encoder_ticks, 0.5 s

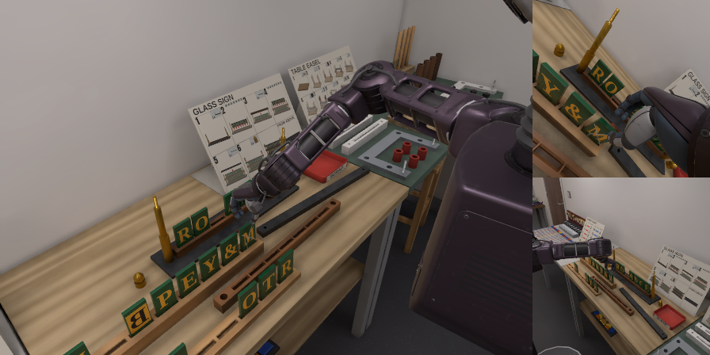R joints 90 33 -121 104 36 -60 97, 538 -99 135, 3 -4 -100, 100 -1 3, 28, tips 13 19 104, 20 60 105, 5 60 105, -8 34 55, -18 33 50. Torso joints 807. Base. Camera 85 403 729, 50 -65 -58, -80 -61 -1
3072,2422,674,3234,2461,1368,3152,28,13,19,104,20,60,105,5,60,105,-8,34,55,-18,33,50,807,0,0,2048

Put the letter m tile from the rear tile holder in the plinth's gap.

3071,2421,672,3233,2458,1369,3155,28,13,19,104,20,60,105,5,60,105,-8,34,55,-18,33,49,852,0,0,2048
